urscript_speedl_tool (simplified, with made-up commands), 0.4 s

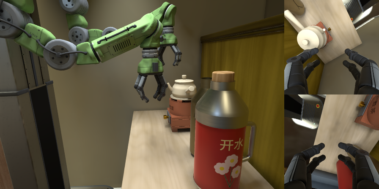R 28 168 635, 0 100 0, 94 0 35, 35, tips 18 -25 146, 18 25 147, -18 25 146, -18 -25 146. L 138 60 917, 1 100 -1, -82 1 58, 68, tips 18 42 146, 18 -42 146, -18 -40 146, -18 41 147. Base. Camera 389, -1 24 97, 100 4 0

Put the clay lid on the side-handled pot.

right: speedl(in_tool([0.000, 0.001, 0.000, 0.00, 0.00, 0.00]), a=5)
right: rq_move(185)
right: set_thumb([0.000, 0.000, 0.000])
right: set_index([0.000, 0.000, 0.000])
right: set_middle([0.000, 0.000, 0.000])
right: set_ring([0.000, 0.000, 0.000])
left: speedl(in_tool([-0.007, 0.050, -0.006, 0.00, 0.00, 0.00]), a=5)
left: rq_move(113)
left: set_thumb([0.000, 0.000, 0.000])
left: set_index([0.000, 0.000, 0.000])
left: set_middle([0.000, 0.000, 0.000])
left: set_ring([0.000, 0.000, 0.000])
set_base([0.000, 0.000, 0.000])
